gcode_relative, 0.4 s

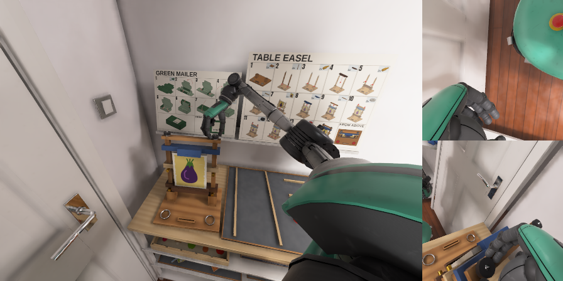R 488 -368 1158, -16 6 -99, 23 97 2, 30, tips 15 24 125, 23 69 126, 6 69 126, -10 40 66, -21 39 59. L 4 360 482, -68 16 -72, -73 -9 67, 25, tips 15 -27 124, 21 -67 126, 4 -66 125, -12 -68 122, -27 -70 109. Base. Head -36 31. Camera 85 -52 1450, 68 -50 -53, -59 -81 1

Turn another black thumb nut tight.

T1 G91 G1 X-0.4 Y0.1 Z0.3 A0.2 B-0.1 C0.3 S23.0
T1 M100 (thumb) 0.1 4.7 0.0
T1 M100 (index) 0.0 -4.0 0.0
T1 M100 (middle) 0.0 -3.3 0.0
T2 G91 G1 X0.0 Y0.0 Z0.0 A0.0 B0.0 C0.0 S25.2
